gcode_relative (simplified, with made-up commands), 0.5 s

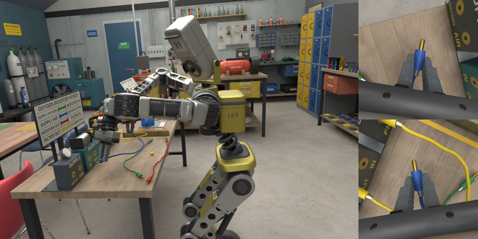R 478 -197 92, 23 -30 -93, -80 -60 0, 15. L 495 179 93, 19 33 -93, 87 -49 0, 15. Base. Camera 74 1134 520, 8 -96 -27, -100 -7 -7

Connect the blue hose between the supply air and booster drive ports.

T1 G91 G1 X24.7 Y56.9 Z9.3 A0.2 B0.3 C16.2 S0.0
T2 G91 G1 X18.9 Y8.1 Z6.9 A0.1 B0.2 C-19.8 S0.2
